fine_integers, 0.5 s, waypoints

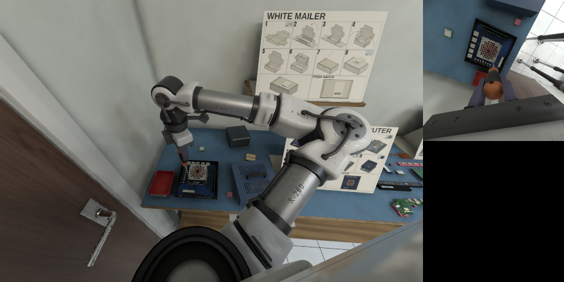R 587 -18 239, 0 -1 -100, -96 -27 0, 31. Base. Head -16 45. Camera 248 -23 622, 68 -20 -71, -28 -96 0
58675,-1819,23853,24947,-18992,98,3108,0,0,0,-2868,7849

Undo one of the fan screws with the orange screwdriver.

58951,-1512,23657,31285,-1552,8,2147,0,-7,-1,-2855,7848
